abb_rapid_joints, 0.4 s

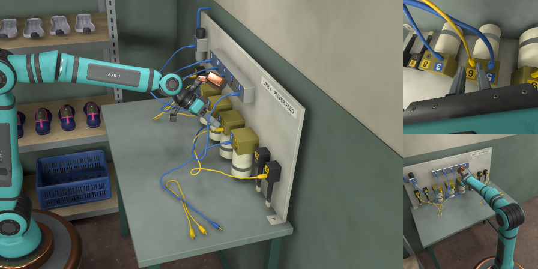R joints 8 3 101 -25 31 2, 824 -159 172, 68 -32 -67, 5 92 -39, 22. Camera 278 -1407 983, 31 79 -53, 93 -35 2
MoveAbsJ [8.2,2.6,101.3,-24.9,31.3,1.9], vmax, fine, tool0;
g_MoveTo 22.2;

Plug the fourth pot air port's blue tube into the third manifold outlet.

MoveAbsJ [10.4,-5.5,105.3,-26.3,39.7,10.4], vmax, fine, tool0;
